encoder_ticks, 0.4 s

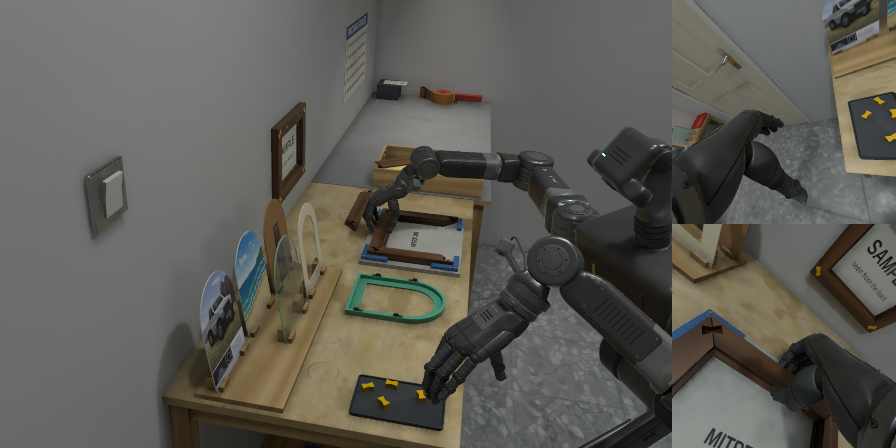R joints 98 108 -78 102 80 -61 22, 398 -620 34, -1 1 -100, 91 -42 -1, 28, tips 15 24 124, 21 67 125, 4 67 125, -12 66 122, -28 63 109. L joints 120 46 -73 103 -104 94 -127, 563 200 194, 0 0 -100, -100 0 0, 96, tips 15 12 123, 21 -106 124, 4 -106 125, -13 -107 122, -28 -104 102. Torso joints 128. Base. Camera 968 862 804, -26 -86 -43, -96 27 3
3168,3278,1156,3211,2960,1355,2304,28,15,24,124,21,67,125,4,67,125,-12,66,122,-28,63,109,3410,2576,1219,3215,861,3119,607,96,15,12,123,21,-106,124,4,-106,125,-13,-107,122,-28,-104,102,128,0,0,2048

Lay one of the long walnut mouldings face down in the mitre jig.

3168,3278,1158,3211,2960,1353,2302,31,15,23,124,21,68,125,4,68,125,-13,68,122,-28,66,109,3410,2576,1219,3215,861,3119,607,96,15,12,123,21,-106,124,4,-106,125,-13,-107,122,-28,-104,102,128,0,0,2048
